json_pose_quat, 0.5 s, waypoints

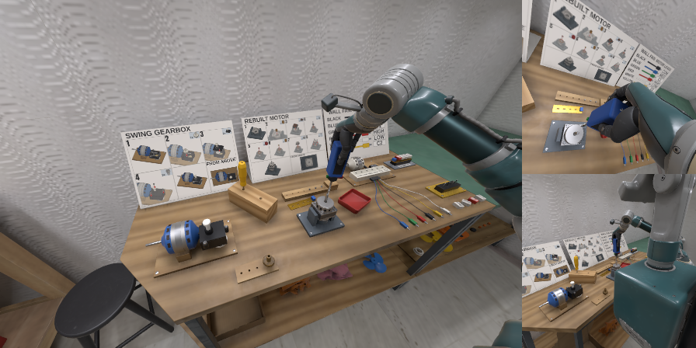R 547 -313 1100, 0 2 -100, 97 -24 0, 36, tips 14 21 124, 21 72 125, 4 73 125, -13 65 121, -27 67 109. Base. Head -9 36. Camera 137 -18 1361, 80 -12 -59, -16 -99 0
{"arm": {"position": [0.547, -0.313, 1.100], "rotation": [0.006, -0.788, -0.616, -0.007], "gripper": 0.036, "thumb": [0.014, 0.021, 0.124], "index": [0.021, 0.072, 0.125], "middle": [0.004, 0.073, 0.125], "ring": [-0.013, 0.065, 0.121], "little": [-0.027, 0.067, 0.109]}, "base": [0.000, 0.000, 0.000], "head": [-0.157, 0.628]}

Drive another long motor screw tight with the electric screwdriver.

{"arm": {"position": [0.546, -0.314, 1.092], "rotation": [0.009, -0.788, -0.616, -0.003], "gripper": 0.021, "thumb": [0.017, 0.060, 0.109], "index": [0.020, 0.048, 0.118], "middle": [0.004, 0.058, 0.121], "ring": [-0.011, 0.061, 0.120]}}
